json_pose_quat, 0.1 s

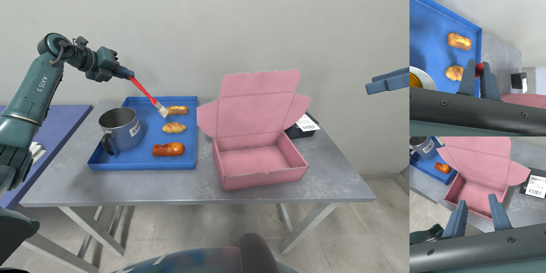R 494 -229 375, 43 63 -65, 82 -57 -1, 34. L 643 420 264, 72 -37 -59, 6 -81 59, 10. Base. Camera 110 19 529, 72 17 -68, 23 -97 0
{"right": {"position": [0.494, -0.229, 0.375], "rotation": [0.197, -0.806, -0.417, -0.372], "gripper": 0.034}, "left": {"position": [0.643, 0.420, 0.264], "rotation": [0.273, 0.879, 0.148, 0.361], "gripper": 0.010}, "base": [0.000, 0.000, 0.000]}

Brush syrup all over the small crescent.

{"left": {"position": [0.652, 0.405, 0.216], "rotation": [0.289, 0.874, 0.155, 0.358], "gripper": 0.000}}
